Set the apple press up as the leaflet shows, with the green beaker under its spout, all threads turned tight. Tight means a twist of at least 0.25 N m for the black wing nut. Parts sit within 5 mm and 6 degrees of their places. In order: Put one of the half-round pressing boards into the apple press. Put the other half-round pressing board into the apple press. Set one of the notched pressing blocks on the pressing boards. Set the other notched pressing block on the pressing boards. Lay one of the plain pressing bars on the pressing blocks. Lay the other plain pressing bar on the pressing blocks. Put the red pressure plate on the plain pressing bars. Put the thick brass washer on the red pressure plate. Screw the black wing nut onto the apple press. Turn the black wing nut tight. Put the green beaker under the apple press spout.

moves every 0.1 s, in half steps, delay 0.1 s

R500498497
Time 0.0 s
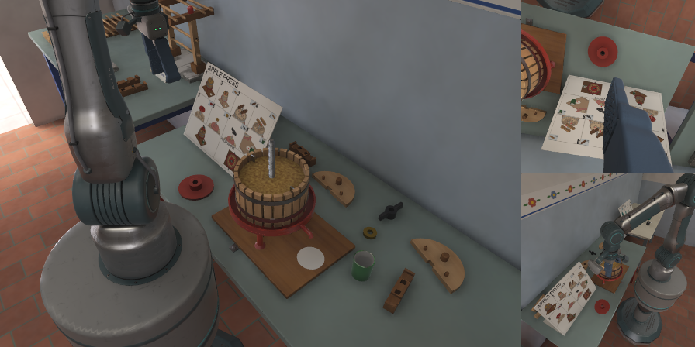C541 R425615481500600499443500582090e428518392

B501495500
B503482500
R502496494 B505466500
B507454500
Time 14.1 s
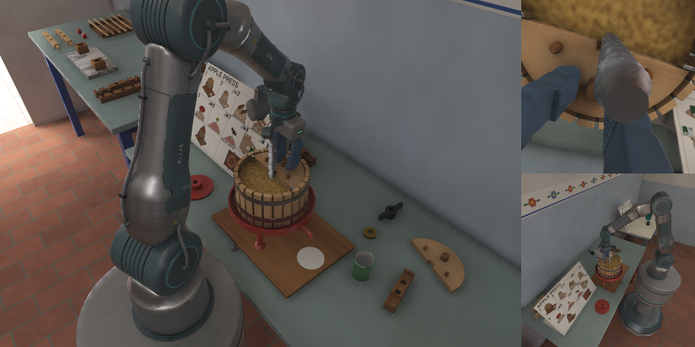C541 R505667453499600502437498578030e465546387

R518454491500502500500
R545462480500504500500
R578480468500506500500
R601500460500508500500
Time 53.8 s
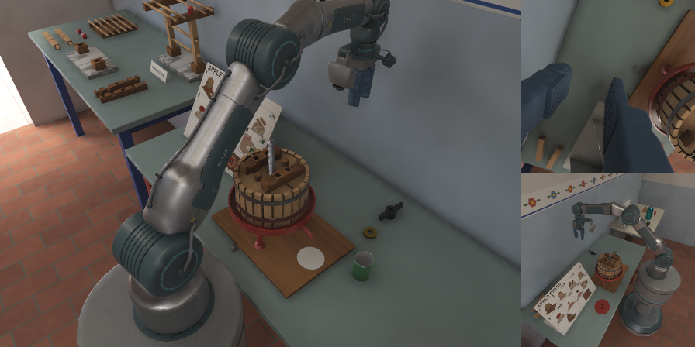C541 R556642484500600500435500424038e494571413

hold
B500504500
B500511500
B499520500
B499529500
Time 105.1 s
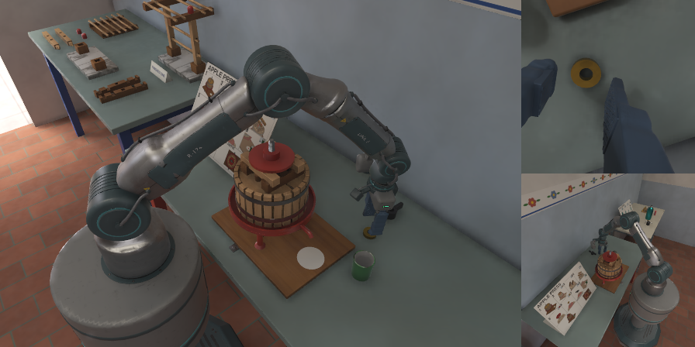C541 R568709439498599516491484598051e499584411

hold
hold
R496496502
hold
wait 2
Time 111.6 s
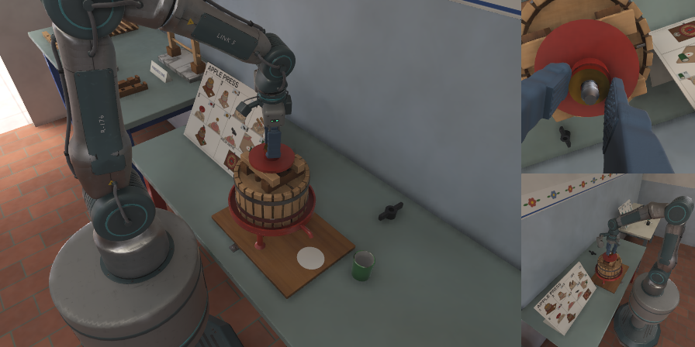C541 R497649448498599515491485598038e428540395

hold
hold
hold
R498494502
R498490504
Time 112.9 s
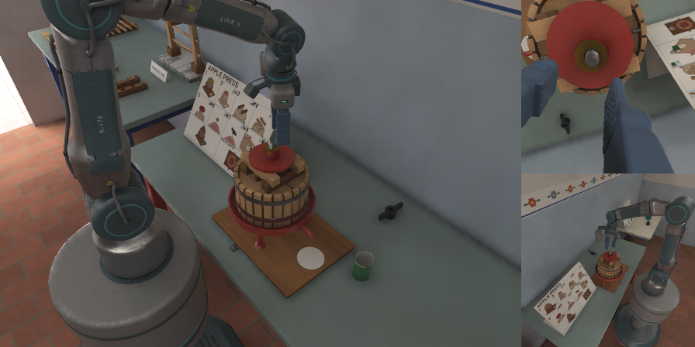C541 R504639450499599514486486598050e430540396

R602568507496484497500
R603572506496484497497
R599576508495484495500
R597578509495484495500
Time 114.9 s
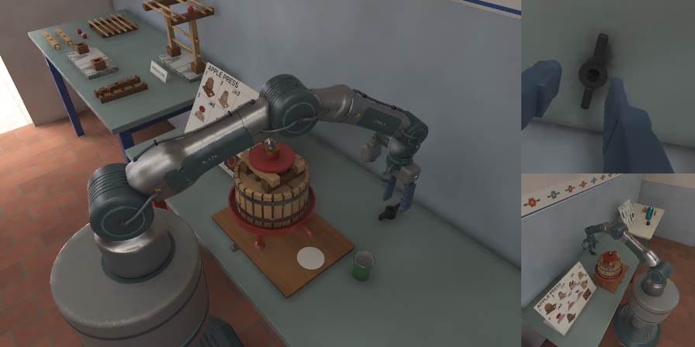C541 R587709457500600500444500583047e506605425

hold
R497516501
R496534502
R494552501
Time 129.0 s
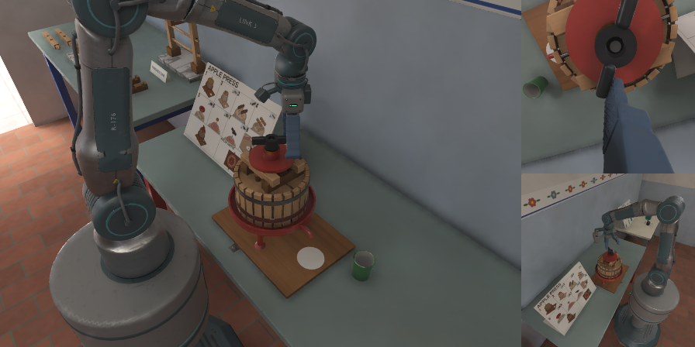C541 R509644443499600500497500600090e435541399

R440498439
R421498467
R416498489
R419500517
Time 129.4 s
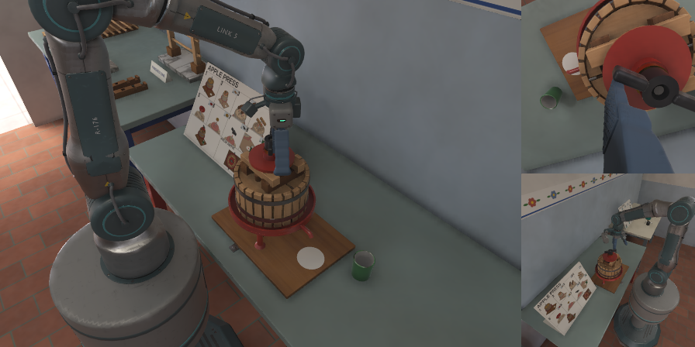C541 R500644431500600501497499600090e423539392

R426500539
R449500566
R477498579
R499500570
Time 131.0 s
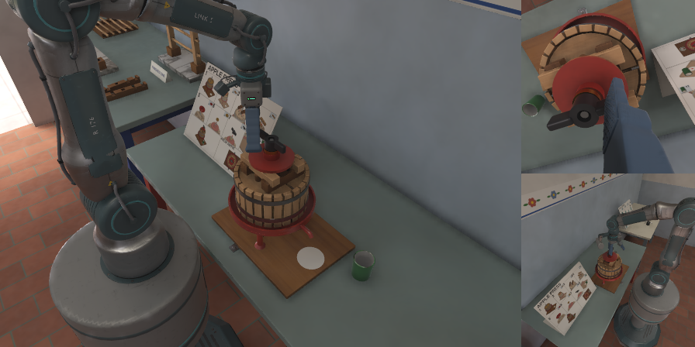C541 R487639446500600500496500600090e420539391

R551472455500454500500
R570490442500440500500
R580502431500430500500
R583506429498426499478
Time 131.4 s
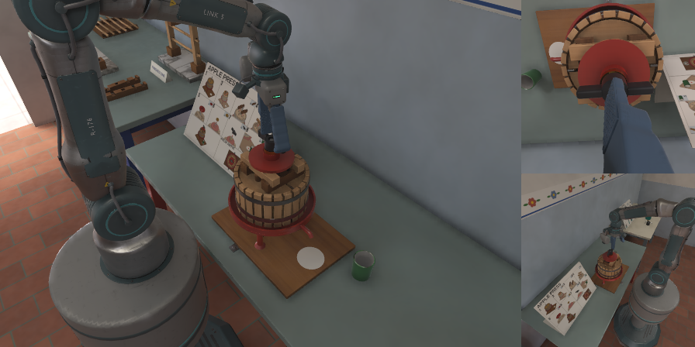C541 R498635437499600501463499593090e421539391

R584516427498426499500
R583530428498426499500
R582552430497428497500
R579568432497430497500
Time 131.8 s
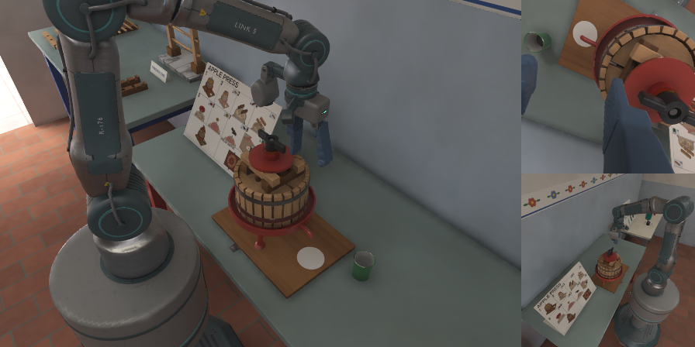C541 R515639423499600501422498562068e430540394

R575582436498432497500
R572590440499436498500
R566594443499440498500
R563598447500444498500
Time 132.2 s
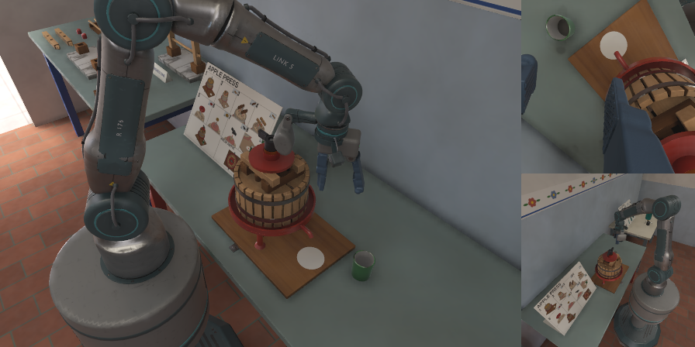C541 R530656411499600501402499520068e447544395

R559602451497448496500
R556606453498450496500
R552606456498454498500
R546600459498458498500
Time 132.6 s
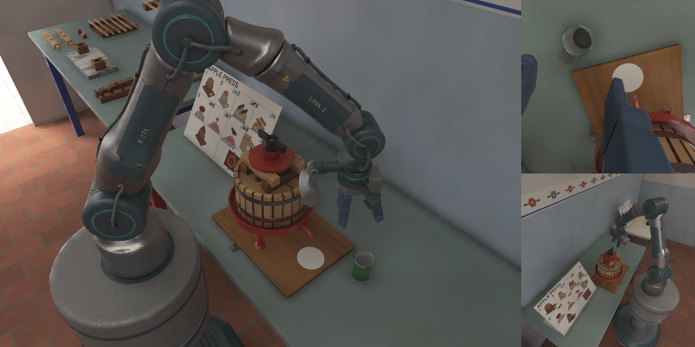C541 R543679400499600501402499480068e471554393

R532580472498470498500
R516558486499482498500
R506530496
hold
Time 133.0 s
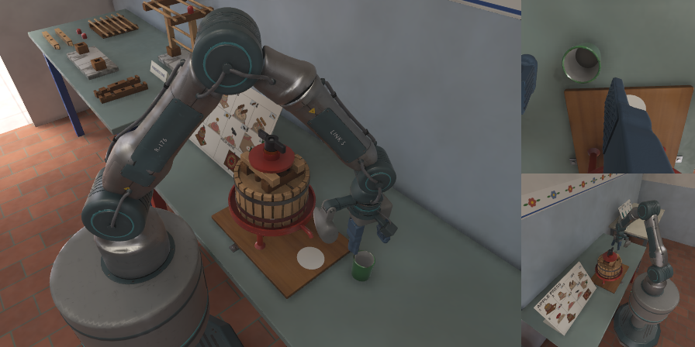C541 R548692396499600500406499465068e481561392

hold
hold
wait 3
R497496503
hold
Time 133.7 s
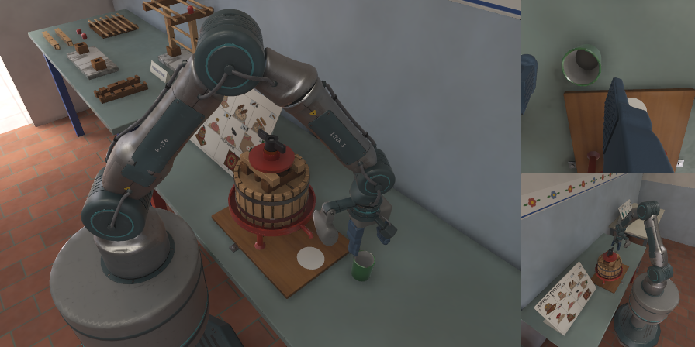C541 R548693396500600500406500466068e481561392

hold
hold
R500512500
R501530503
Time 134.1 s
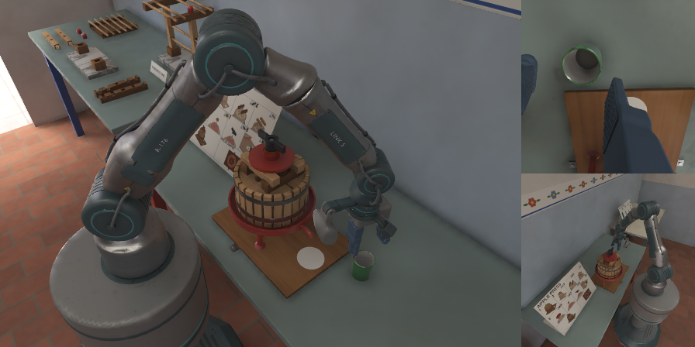C541 R548693396500600500406500466068e481561393

R502550505
R504556506
R502558505
R501554503
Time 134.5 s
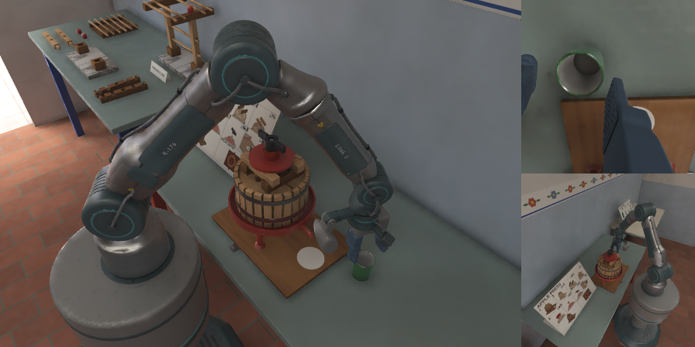C541 R549703397500600500406500466068e486566393

R499550502
R497542501
R499530502
R502516501501500498485
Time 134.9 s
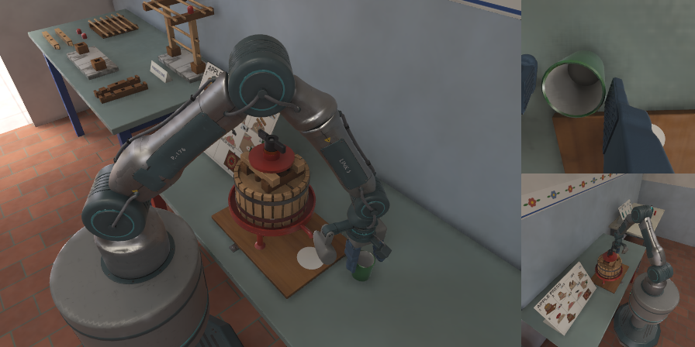C541 R550714397500600500406500466068e493573394

R502504501
R500498500
hold
R497494501
R497476501
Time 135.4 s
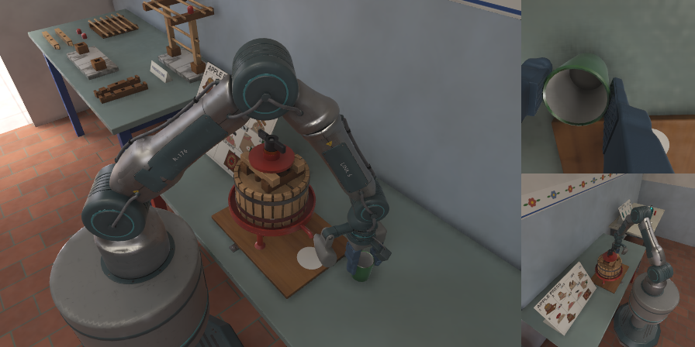C541 R550715397500600500406500466056e494573394

R494454500500498500500
R473426498500490500500
R450406496500482500500
R431396496500474500500
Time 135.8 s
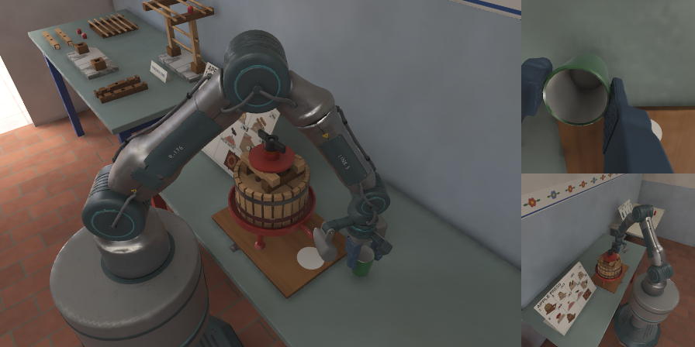C541 R549707397500600500407500463056e489568394

R422400493500470500500
R420410493499470502500
R427424495499472502500
R446456496499480502500
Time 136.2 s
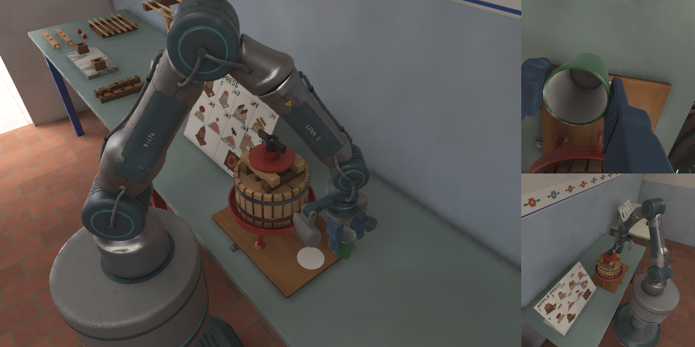C541 R532686396500600500417500444056e465551392

R467494498499488502500
R486544499
R494578501
R497596500502500501500
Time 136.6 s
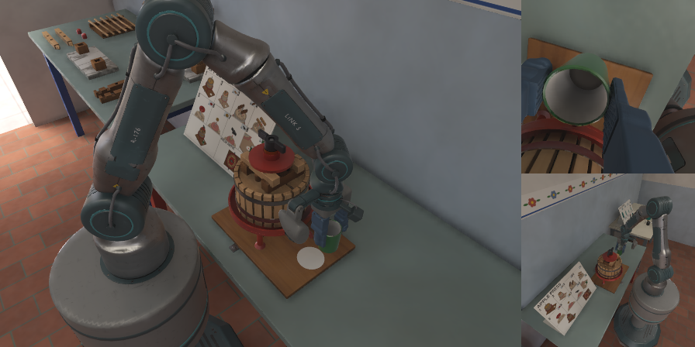C541 R527685396500600500422500438056e464550392

R497594500
R496578499
R497558500
R497528500
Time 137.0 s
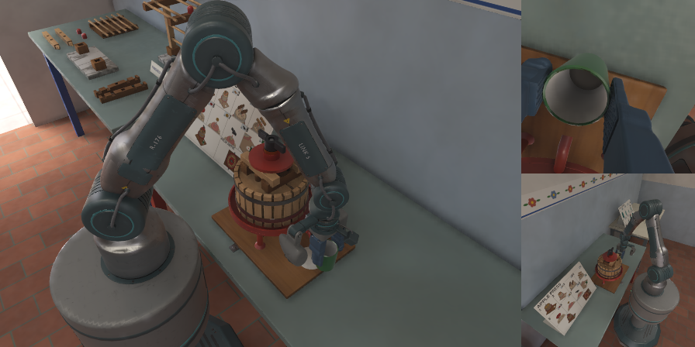C541 R526705396499600500422499438056e478559393

hold
R497496500
hold
hold
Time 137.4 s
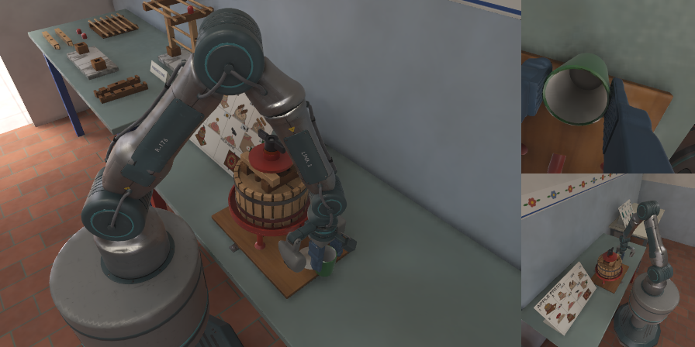C541 R526709395499600500422500438056e481561393

R490502515
R480506528
R471506539
R470502540501500498500
R470500537
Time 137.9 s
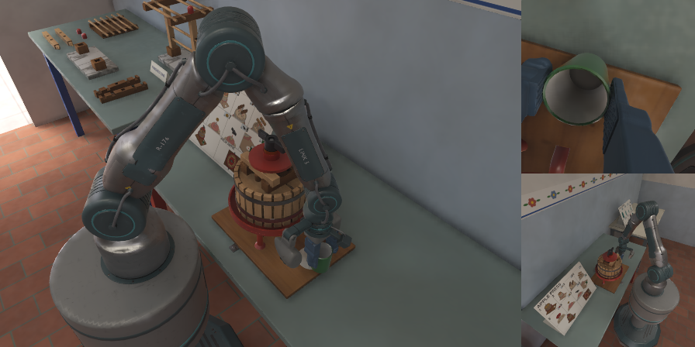C541 R523710401500600500422500438056e480561397

R473502530
R483504517
R492506509
R497504503
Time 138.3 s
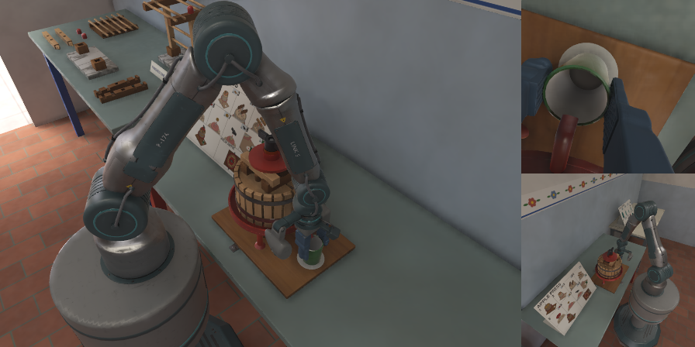C541 R519711406500600500422500438056e479560399

hold
hold
R498502499500500500509
hold
hold
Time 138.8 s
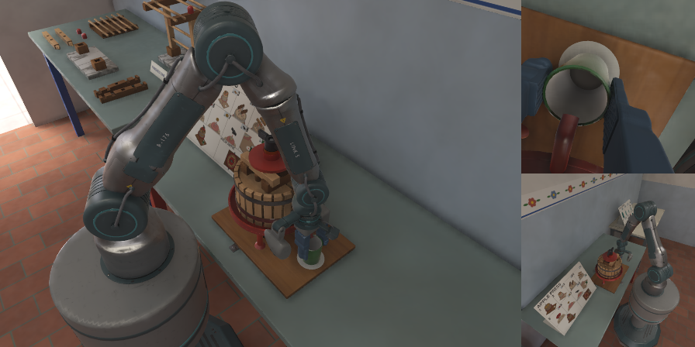C541 R519712406500600501421501438065e480561399

hold
R496494499
R494492498
R493482497
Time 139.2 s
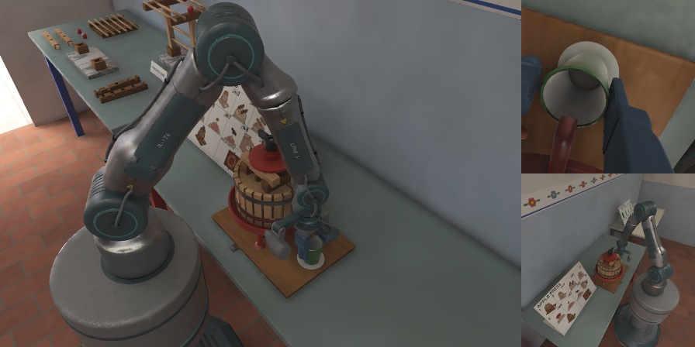C541 R518711406500600501421500438065e479560399

R496470499
R500454497
R503440493
R513428480
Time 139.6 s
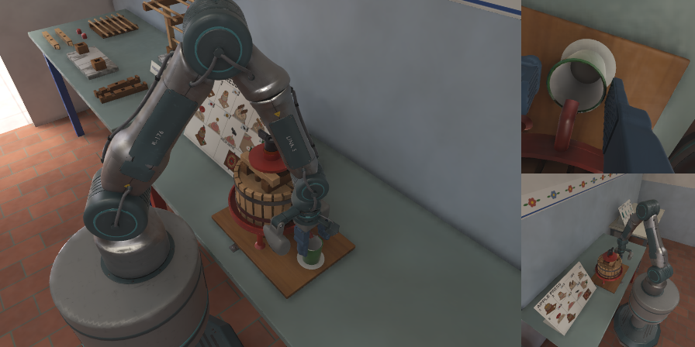C541 R519703405500600501421501438065e473556398

R526426464
R539428452
R546432439
R542442444
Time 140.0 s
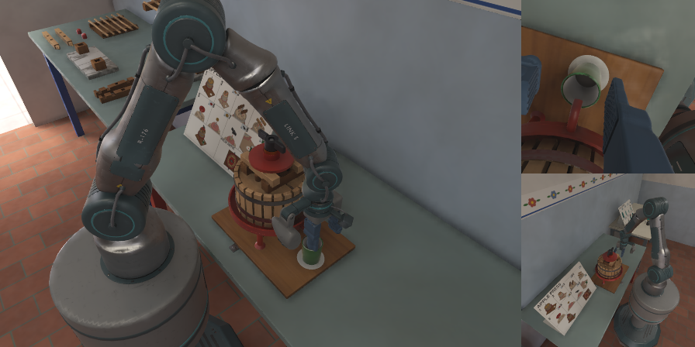C541 R526689396500600501422501438065e466551392

R532456457
R517474475
hold
R498496499
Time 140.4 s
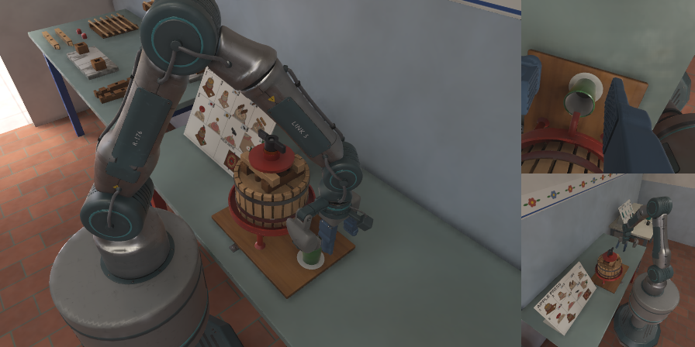C541 R531683390500600501422501438065e465550389

hold
hold
hold
hold
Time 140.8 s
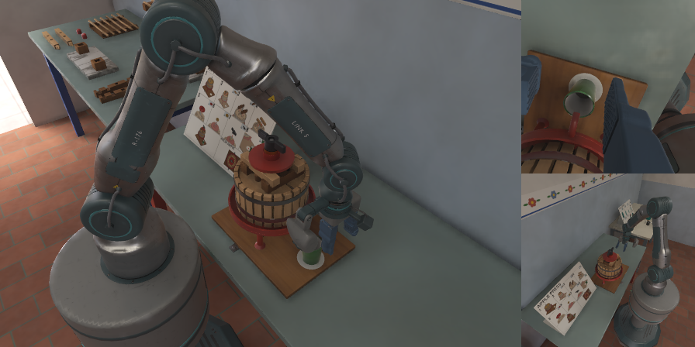C541 R531683390500600501422501438065e465550389

hold
hold
hold
hold
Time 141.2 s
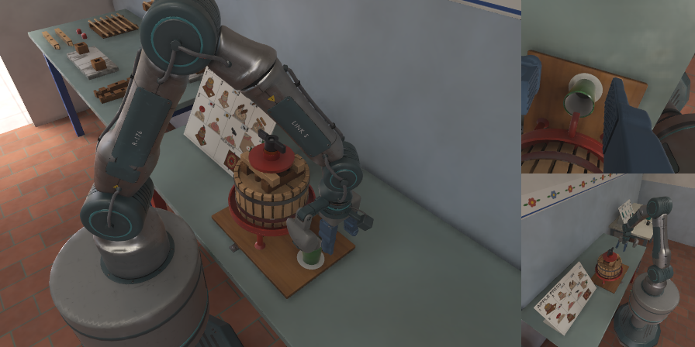C541 R531683390500600501422501438065e465550389

done
